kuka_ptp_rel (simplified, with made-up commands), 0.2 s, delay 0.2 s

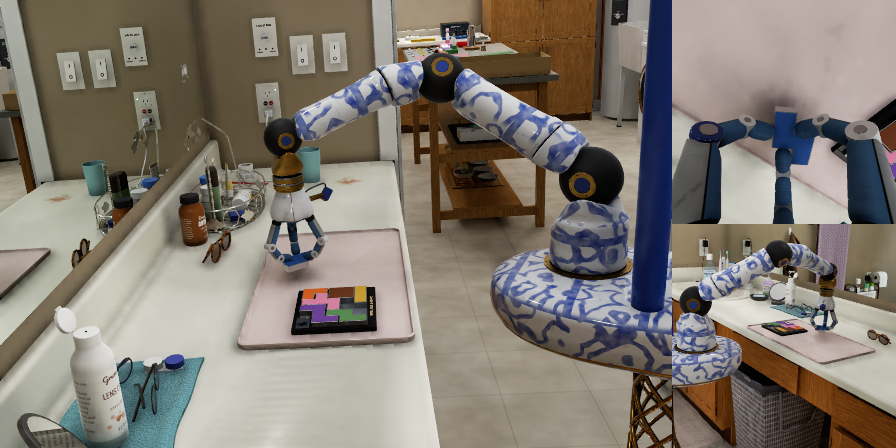R joints 7 54 48 72 -40 71 -85, 596 175 44, -1 -1 -100, -59 81 0, 27, tips 0 -21 132, 20 10 133, -19 10 132. Torso joints 489. Base. Camera -143 1350 591, 45 -83 -33, -89 -46 -7

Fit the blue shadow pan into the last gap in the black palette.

PTP_REL {A1 -0.90, A2 -2.28, A3 3.14, A4 7.42, A5 -1.34, A6 -2.15, A7 -5.63}
GRIP(12.0)
SET_index({index_x 0.0, index_y -0.9, index_z -0.9})
SET_middle({middle_x 1.0, middle_y 0.0, middle_z -1.0})
